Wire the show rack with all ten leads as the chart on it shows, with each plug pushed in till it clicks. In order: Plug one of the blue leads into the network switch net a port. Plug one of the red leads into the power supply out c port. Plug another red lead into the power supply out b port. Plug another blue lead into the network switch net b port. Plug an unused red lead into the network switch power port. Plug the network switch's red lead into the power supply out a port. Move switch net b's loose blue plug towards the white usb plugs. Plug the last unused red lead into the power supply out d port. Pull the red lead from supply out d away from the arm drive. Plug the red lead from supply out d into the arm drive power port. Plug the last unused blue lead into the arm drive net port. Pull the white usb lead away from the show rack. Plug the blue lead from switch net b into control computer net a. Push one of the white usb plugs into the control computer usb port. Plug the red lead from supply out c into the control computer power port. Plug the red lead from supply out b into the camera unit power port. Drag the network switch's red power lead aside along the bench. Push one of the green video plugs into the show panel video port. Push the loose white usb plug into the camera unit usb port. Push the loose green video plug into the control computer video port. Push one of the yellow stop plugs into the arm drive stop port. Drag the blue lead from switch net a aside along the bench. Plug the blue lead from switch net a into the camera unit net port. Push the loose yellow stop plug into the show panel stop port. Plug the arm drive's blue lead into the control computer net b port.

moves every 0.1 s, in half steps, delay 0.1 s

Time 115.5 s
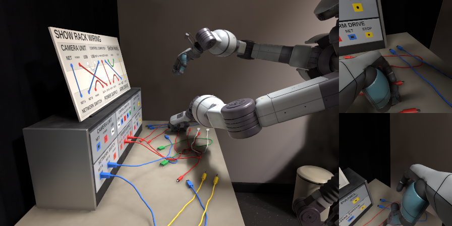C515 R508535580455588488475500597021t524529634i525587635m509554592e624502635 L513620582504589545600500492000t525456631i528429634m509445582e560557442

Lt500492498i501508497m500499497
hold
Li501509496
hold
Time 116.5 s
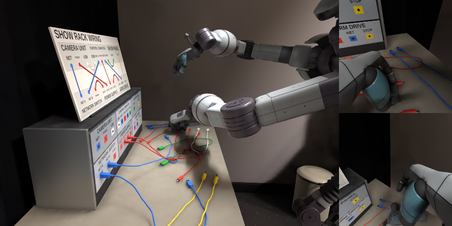C515 R508535580455588488475500597021t524529634i525587635m509554592e624502635 L513617582504589545600500492000t524455633i527430635m509444579e559556441

L486412453e478454447
L478418424e480456423
L471434401e485462404
L467446390e489466394
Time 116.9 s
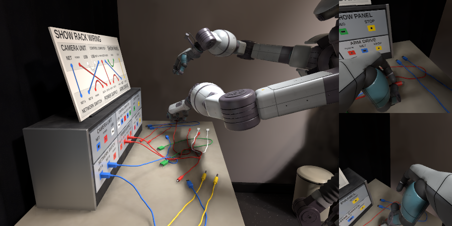C515 R508535580455588488475500597021t524529634i525587635m509554592e624502635 L510600572503589545600500493000t524455633i527430635m509444579e555546431

L467456384498502499500e496470392
L467462384e503472393
L465466383498498499500e509476395
L466476381500492497500e515482397
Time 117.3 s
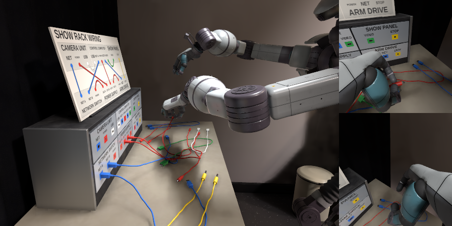C515 R508535580455588488475500597021t524529634i525587635m509554592e624502635 L503589548503589545600501492000t524455633i527430635m509444579e554540408

L468482380501478498500e518488410
L468484380500460500500e520494424
L472490381498448499500e518500442
L471492382498442499500e515500456
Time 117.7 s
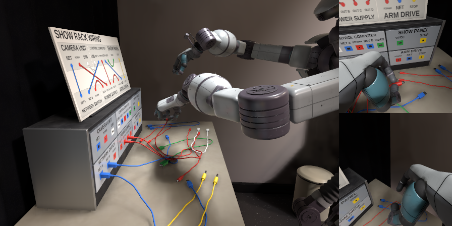C515 R508535580455588488475500597021t524529634i525587635m509554592e624502635 L496585522496589546600500509000t524455633i527430635m509444579e558537389

L470496384498440499500e513500464
L470500384497438500500e512502472
L471506382497438500500e510504477
L470512384497440500500e509508482
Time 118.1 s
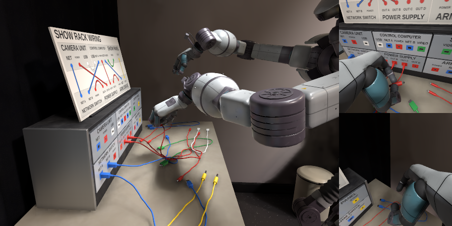C515 R508535580455588488475500597021t524529634i525587635m509554592e624502635 L488583497477589540586499550000t524455633i527430635m509444579e561538379

L468520385498440499500e507512488
L467524387498438499500e507514495
L462532391496438499500e502518507
L450538399496438499500e495518522
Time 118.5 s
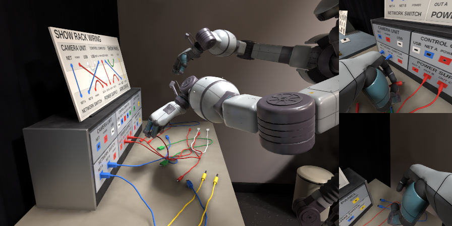C515 R508535580455588488475500597021t524529634i525587635m509554592e624501635 L480587468461589525552499586000t524455633i527430635m509444579e564541375

L438544423497444500500e488520541
L431544455497454500500e480518561
L434540481497466500500e479516568
L447530496497480500500e481510559
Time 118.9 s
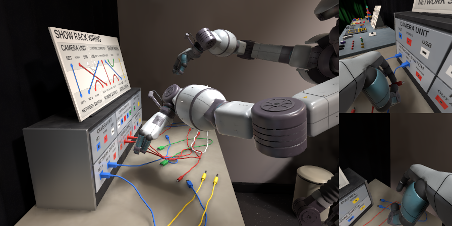C515 R508535580455588489475500597021t524529634i525587635m509554592e624502635 L466596453456589508517499599000t524455633i527430635m509444579e561545385

L462518503499490502500
L478512503499496502500
L486508502499498502500
L490506503
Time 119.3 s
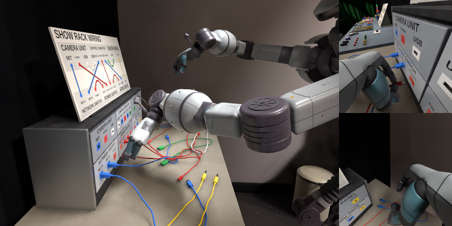C515 R508535580455588488475500597021t524529634i525587635m509554592e624502635 L459600453455589505510500599000t524455633i527430635m509444579e559546391

hold
L499502502
hold
hold
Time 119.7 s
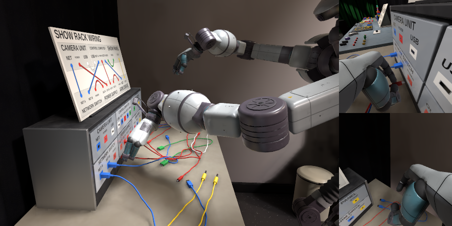C515 R508535580455588488475500597021t524529634i525587635m509554592e624502635 L458600453455589504510501600000t524455633i527430635m509444579e559546392

hold
L497498500501500498500
L492498501502500497500
L489496501505500497500
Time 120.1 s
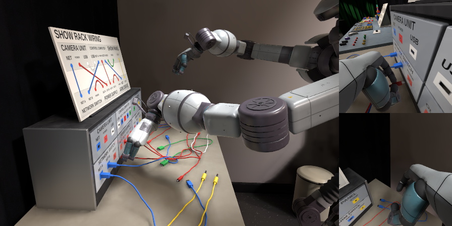C515 R508535580455588488475500597021t524529634i525587635m509554592e624502635 L458600453455589505510500600000t524455633i527430635m509444579e559546392

L487494500507500495500
L489496501
L492498501
L492500501
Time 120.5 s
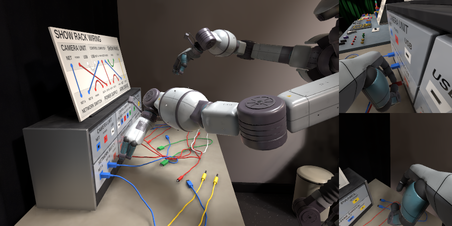C515 R508535580455588488475500597021t524529634i525587635m509554592e624502635 L455600454458590507510496599000t524455633i527430635m509444579e558545394

L492500501
L494500501
L496500499500498500500
hold
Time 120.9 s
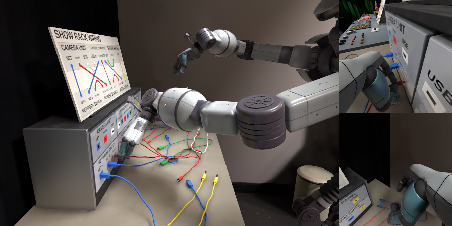C515 R508535580455588488475500597021t524529634i525587635m509554592e624502635 L454600454458590507510496599000t524455633i527430635m509444579e558545395

hold
hold
Lt502486493i503515490m500500501
Lt503477487i505522484
L496500502t504476486i505524483
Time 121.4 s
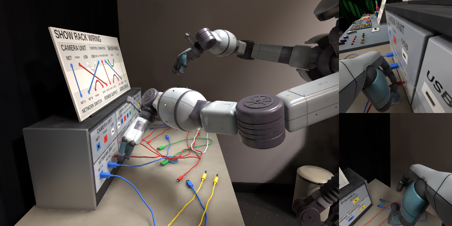C515 R508535580455588488475500597021t524529634i525587635m509554592e624502635 L454600454458590507509496600000t524455633i528430635m509444579e558545395

L493500502500498500500t504475486i503525482
L492500501500496500500m500500499
L489500501t506475485
L486500502
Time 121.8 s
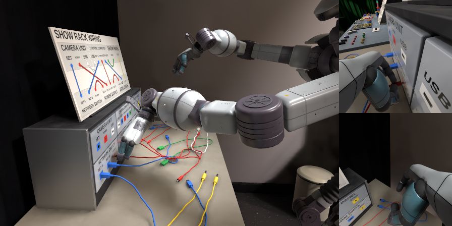C515 R509535580455588488475500597021t524529634i525587635m509554592e624502635 L453599454458590506507496600000t523455633i527430636m509444580e558545397

L483500502
L482500501
L479500501t506475485i506525483
L482502501e494490513
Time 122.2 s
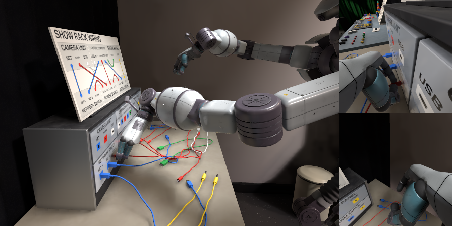C515 R509534580455588488475500597021t524529634i525587635m509554592e624502635 L452599454458590506507496600000t522455633i527430636m509444579e557545398

L482500501
L480500499
L497504500
R494502501 L497502500
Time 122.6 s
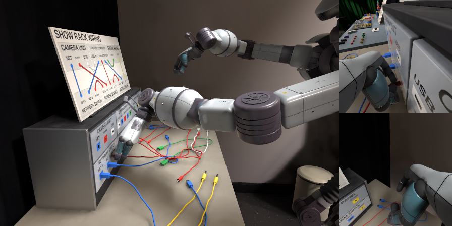C515 R509534580455588488475500597021t524529634i525587635m509554592e624502635 L451600454458590506507496600000t521454632i527430636m509444579e557544400

L497502500
hold
hold
hold
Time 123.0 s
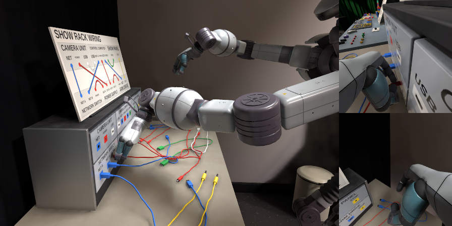C515 R508534580455588488475500597021t524529634i525587635m509554592e624502635 L451600454457590506507496600000t521454633i527430636m509444579e557545399

L500502500
hold
hold
hold
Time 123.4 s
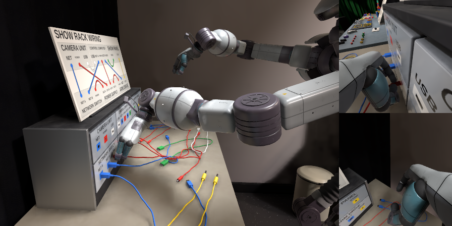C515 R508535580455588488475500597021t524529634i525587635m509554592e624502635 L451600454458590506507496600000t522454633i527430636m509444579e557545399

Lt506476486i505524483
Lt503488494i503512493
Lt500501500i500501500
L497500500i499500500
Li498499500
Lt500501500i499498500
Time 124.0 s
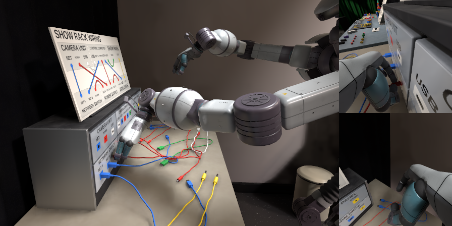C515 R508534580455588488475500597021t524529634i525587635m509554592e624502635 L451599454458590506507496600000t522455633i527430636m509444579e557545399

Lt500502500i500498500
Lt500506500i499494500m500500501
Lt501506500i499493499m500501507
Lt502504500i500495499m500502509
Lt502499500i500500499m500502509
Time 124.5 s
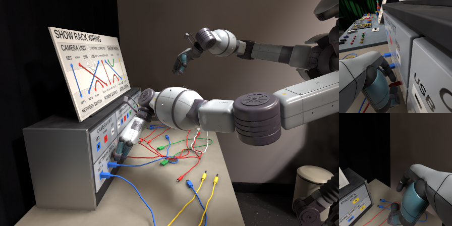C515 R508535580455588488475500597021t524529634i525587635m509554592e624502635 L451600454458590506507496600005t522460633i526424636m509445581e557545399

L501498498t502501501i500499500m500500507
L504496498m500499505
L512492497i500499500
L525488497500502500500
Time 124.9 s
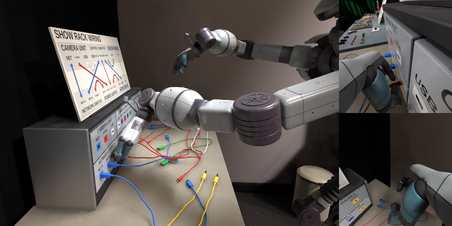C515 R508535580455588488475500597021t524529634i525587635m509554592e624502635 L451599454458590506507496600007t524461633i526421635m509446591e557544398

L549478503500510500500t500503500i500498500m500500501
L578468511500520500500e519494428
L592470532500532500500e520492429
L591482562500540500500e516498454
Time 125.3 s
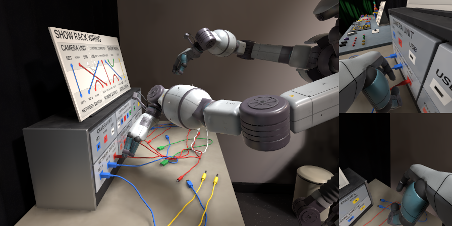C515 R508535580455588488475500597021t524529634i525587635m509554592e624502635 L462595455458590509515497599011t524464633i526420636m509446593e560544388

L579498591498544499500e508504483
L564512607498546499500e500506503
L556516613500546500500e495508516
L553516613500546500500e495508519
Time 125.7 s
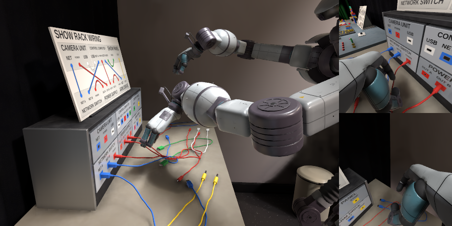C515 R509534580455588488475500597021t524529634i525587635m509554592e624501635 L479593473462590521544498590012t524465634i526419636m509446593e562544383

L553514613503546500500e494508526
L553514613503546500500e493508528
L553516613502546501500e492508532
L553516613502546501500e493508535
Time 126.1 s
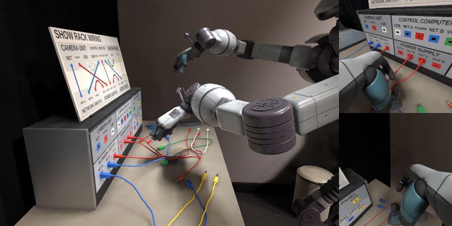C515 R508535580455588488475500597021t524529634i525587635m509554592e624502635 L492597500472590534574498567012t524465634i526419636m509446593e560547391

L552514615502548501500e493506538
R500502500 L553516613502548501500e492508539
L553514613503546500500e491508544
L552514615504546501500e493506548
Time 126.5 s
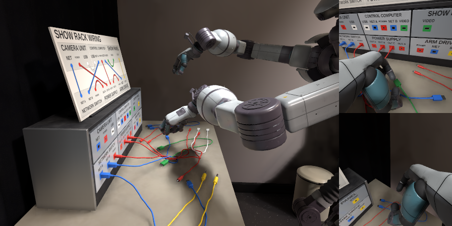C515 R508535580455588488475500597021t524529634i525587635m509554592e624501635 L503600522482590541591499542012t524465634i526419636m509446593e558547398

L549514615503546502500e493504551
L552514615503546500500e494504556
L552514615503546500500e494506559
L550514614504544501500e494502562
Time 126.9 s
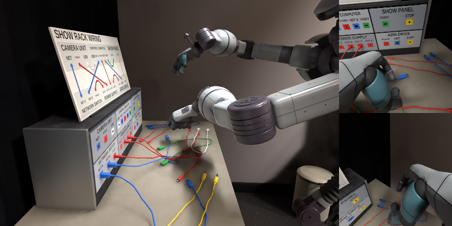C515 R508535580455588488475500597021t524529634i525587635m509554592e624502635 L515603546497589545600499509012t524465634i526419636m509446593e556548409

L546514600504540501500e497502559
L537508583503532500500e499500550
L527506560503522500500e500500538
L517506539503512500500
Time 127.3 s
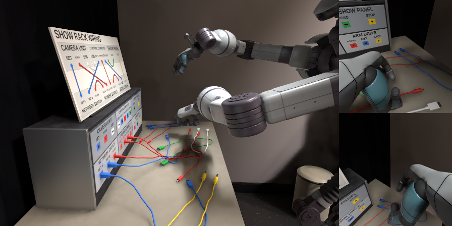C515 R508535580455588488475500597021t524529634i525587635m509554592e624502635 L525605568510589545598499481012t524465634i526419636m509446593e555548422

L507502521502506501500
L502502507
hold
hold
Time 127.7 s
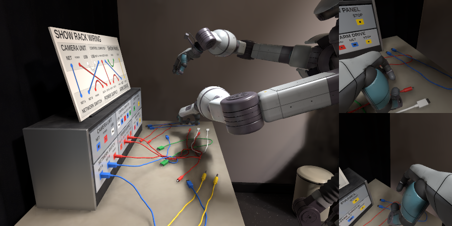C515 R508535580455588488475500597021t524529634i525587635m509554592e624502635 L528606573512589545597500475012t524465634i526419636m509446593e555548426

hold
Lt500503500i499497500
Lt500507501i499493500
Lt500510500i499490499
Lt499511503i498489503
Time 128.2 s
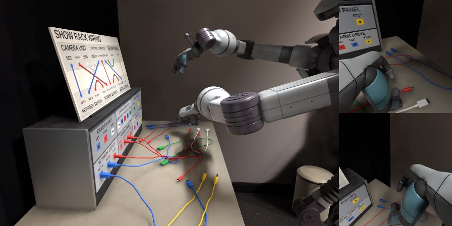C515 R508535580455588488475500597021t524529634i525587635m509554592e624502635 L528606573512588545597500475016t524467634i525416636m509446593e556548426

Lt496511509i497490509
Lt496510514i498493512
Lt498509514i498491515
Lt501507510
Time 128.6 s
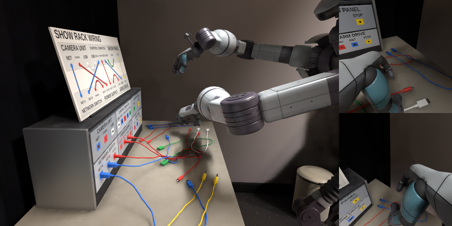C515 R508535580455588488475500597021t524529634i525587635m509554592e624502635 L528606573512588545597500475037t521481643i523403644m509446593e556548426

Lt502504506i499496506
Lt502501502
Lt502500501
hold
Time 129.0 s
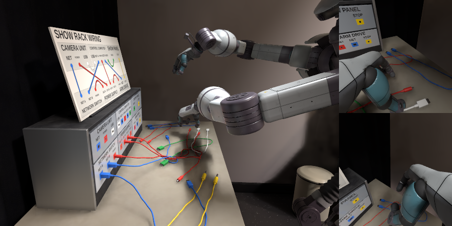C515 R508535580455588488475500597021t524529634i525587635m509554592e624502635 L528606573512588545597500475047t522488653i521396655m509446593e556548426

L499500504t498501500
L497502510
L494504523t498500500
L490504535500498500500
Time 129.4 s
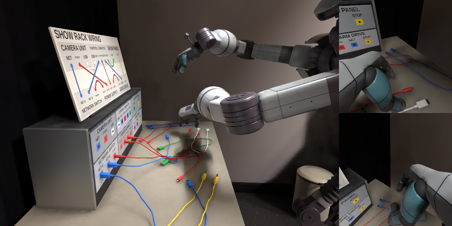C515 R508535580455588488475500597021t524529634i525587635m509554592e624502635 L527606574512588545597500475047t522488653i521396655m509446593e556549427

L488504544499496502500e501496550
L487506548e503494554
L487508548
L486508547
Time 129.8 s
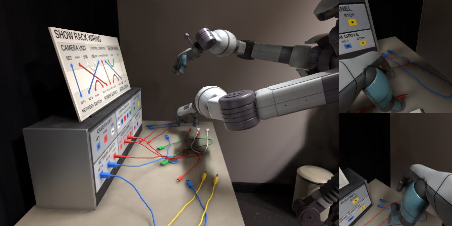C515 R508535580455588488475500597021t524529634i525587635m509554592e624501635 L524608584511589545597500476047t521488653i521396655m509446593e557549440

L491518534
L499532514
L511532493e504514495
L524514476
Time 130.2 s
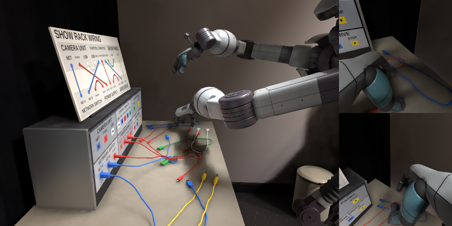C515 R508535580455588488475500597021t524529634i525587635m509554592e624502635 L523613590511589544597500476047t521488653i521396655m509446593e558552444

L531500464
L534502461
L528502468
L519502476498500499500
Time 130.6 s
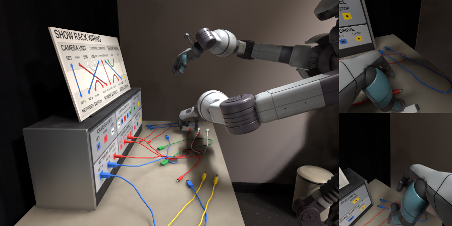C515 R508535580455588488475500597021t524529634i525587635m509554592e624501635 L529613584510589545597501477047t521488653i521396655m509446593e558553438

L508500486
hold
hold
Li500499500
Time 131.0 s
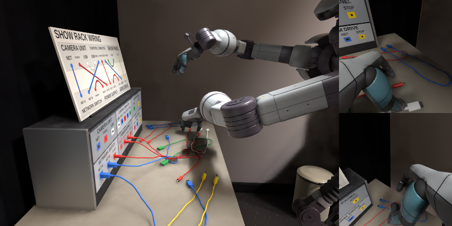C515 R508535580455588488475500597021t524529634i525587635m509554592e624501635 L531614580511589545597500477047t521488653i521396655m509446593e558554434

L500500503t500498496i500503495
L499500504t501493489i501506489
L496502505t503490482i503509484
L495504506t502492484i503509485e498494506
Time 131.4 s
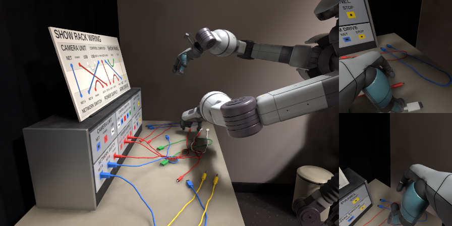C515 R508535580455588488475500597021t524529634i525587635m509554592e624501635 L531614581511589544597500477041t522485649i522400650m509446593e558554435

L495508506t501492490i502509491
L493510505t500492496i501509496
L495514503498502499500t500491499
L498514503t501493500i501505500
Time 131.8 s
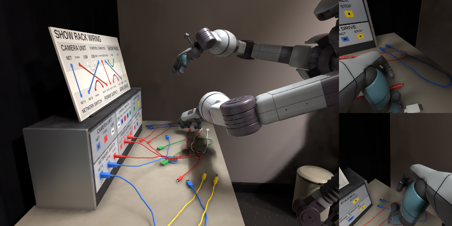C515 R508535580455588488475500597021t524529634i525587635m509554592e624502635 L530615582511589544597500477024t524473634i525412635m509446593e558554436

L499514502t500495500i500504500
L500514500t500499500i500503500
L500512500i500502500
L500508500t500499500
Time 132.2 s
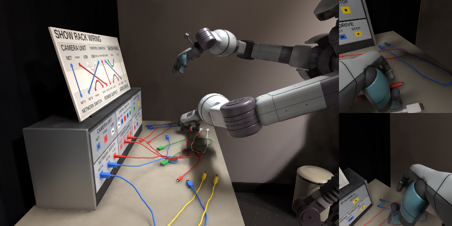C515 R508535580455588488475500597021t524529634i525587635m509554592e624502635 L530618582512589544597499476014t524466633i526418635m509446593e559555437

L500506500t500500499i500503499m500500499
L500504500t500499500i500501500m499500500
Lt500497500i500503500m500500501
Lt500496501i500504501m500500501
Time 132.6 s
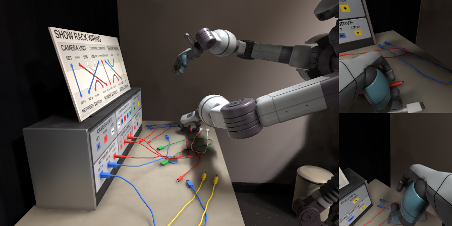C515 R508535580455588488475500597021t524529634i525587635m509554592e624502635 L530620582512589544597499476013t524466633i526420635m508446592e559556437

Lt500496500
Lt500497500i501505500
Lt500497500i501505500
Li501505500
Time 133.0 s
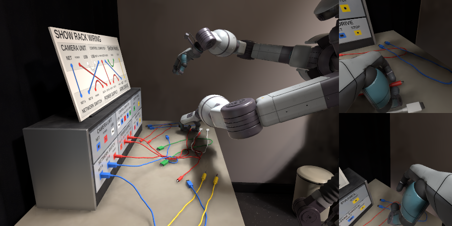C515 R508535580455588488475500597021t524529634i525587635m509554592e624502635 L530620582512589544597499476007t525462633i526424636m508446593e559556437

Lt499497500i500505500
Lt499496500i500505500
Li500505500
Lt500501500i500501499
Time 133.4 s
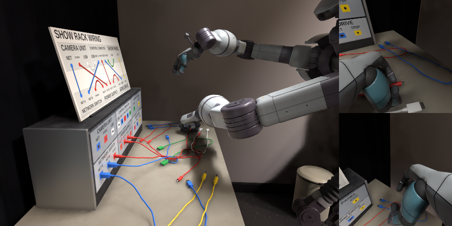C515 R508535580455588488475500597021t524529634i525587635m509554592e624502635 L530619582512589544597499476000t524458633i527431636m508446593e559556437

Lt500497498i501504497m500500498
Lt501493497i502507496m500501496
Lt501491496i502508495
Li501507496m500500496
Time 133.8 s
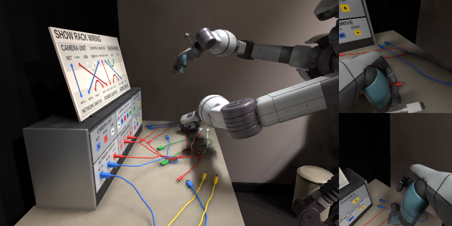C515 R508535580455588488475500597021t524529634i525587635m509554592e624502635 L530620582512589544597499476000t524458632i528432635m509446591e559556437

Lt501492497m500500496
Lt500495498i500505498m500500496
Lt500496499i500504499m500500496
Li501504499m500500496
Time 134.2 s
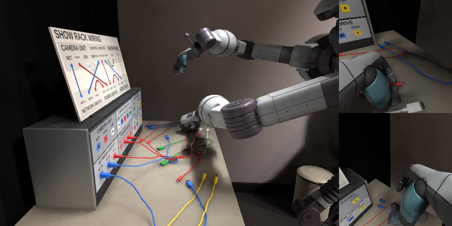C515 R508535580455588488475500597021t524529634i525587635m509554592e624502635 L530620582512589544597499476000t524457632i527432635m509446586e559556437

Lm500500496
L500500500m500500496
L500496500m500499497
L500486500
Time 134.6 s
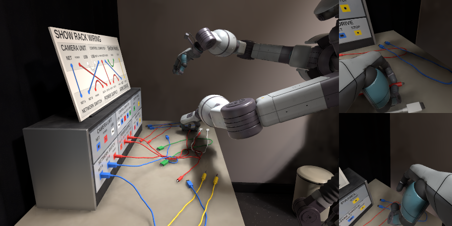C515 R508535580455588488475500597021t524529634i525587635m509554592e624502635 L530619582512589544597499476000t524458633i528432636m509446581e559556437

L500472500m500498498e493480499
L494450495e488466493
L482422484e482452481
L465412464500500500500t501495498e479446463
